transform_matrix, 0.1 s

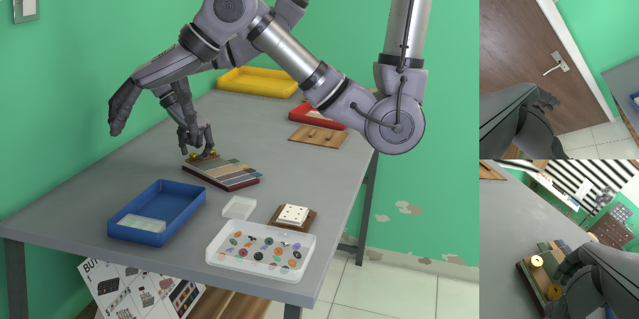R 384 -329 51, 0 0 -100, -94 34 0, 35, tips 15 22 125, 23 72 126, 5 72 125, -11 40 66, -27 38 59. L 415 289 318, 0 0 -100, -100 0 0, 96, tips 15 12 123, 26 -105 124, 5 -106 125, -16 -106 122, -40 -102 103. Base. Camera 308 1234 626, -3 -94 -35, -100 0 6
right matrix: -0.344 -0.939 -0.002 0.384 -0.939 0.344 -0.005 -0.329 0.005 0.000 -1.000 0.051; gripper: 0.035; thumb: 0.015 0.022 0.125; index: 0.023 0.072 0.126; middle: 0.005 0.072 0.125; ring: -0.011 0.040 0.066; little: -0.027 0.038 0.059
left matrix: 0.001 -1.000 0.000 0.415 -1.000 -0.001 0.000 0.289 0.000 0.000 -1.000 0.318; gripper: 0.096; thumb: 0.015 0.012 0.123; index: 0.026 -0.105 0.124; middle: 0.005 -0.106 0.125; ring: -0.016 -0.106 0.122; little: -0.040 -0.102 0.103
base: 0.000 0.000 0.000

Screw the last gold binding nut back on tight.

right matrix: -0.344 -0.939 -0.002 0.385 -0.939 0.344 -0.005 -0.329 0.005 0.000 -1.000 0.051; gripper: 0.034; thumb: 0.015 0.023 0.125; index: 0.023 0.070 0.126; middle: 0.005 0.071 0.125
